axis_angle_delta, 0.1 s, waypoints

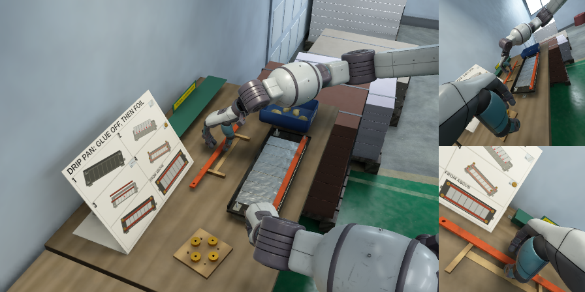R 884 85 40, 0 0 -100, 100 -3 0, 32, tips 21 32 153, 30 84 155, 6 84 155. L 582 517 163, 10 -14 -99, -57 81 -17, 34, tips 21 -31 153, 30 -85 155, 6 -85 154. Base. Camera 425 1113 962, 31 -71 -64, -92 -40 0

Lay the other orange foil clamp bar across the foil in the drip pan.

right position: 0.1 0.0 -1.1; rotation: 0.35 -0.93 -0.12 0.3; gripper: 3.2; thumb: 0.0 0.0 0.0; index: 0.0 0.0 0.0
left position: 0.0 0.0 0.1; gripper: 3.4; thumb: 0.0 0.0 0.0; index: 0.0 0.0 0.0; middle: 0.0 0.0 0.0
base: 0.0 0.0 0.0
